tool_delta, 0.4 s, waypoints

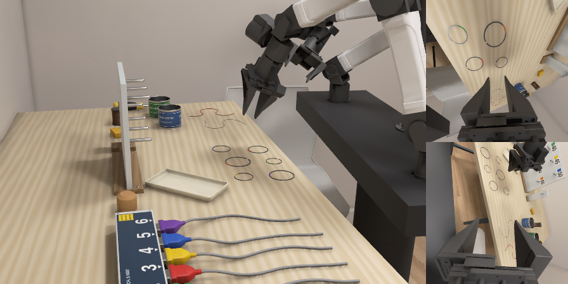R 250 305 1479, -55 63 -56, -80 -58 14, 75. L 96 362 1244, -41 88 25, -90 -35 -25, 31. Camera 476, 0 33 94, 100 0 0

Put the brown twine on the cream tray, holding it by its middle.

L375491586513473478500
